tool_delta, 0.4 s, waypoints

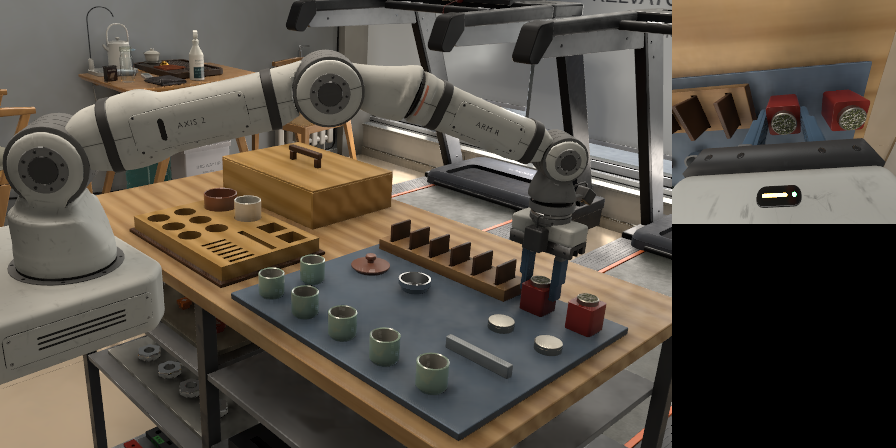R 347 503 1056, 0 100 1, 67 1 -75, 43. Base. Camera 554, 1 35 94, 100 -2 0

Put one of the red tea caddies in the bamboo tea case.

R499495452500500500494
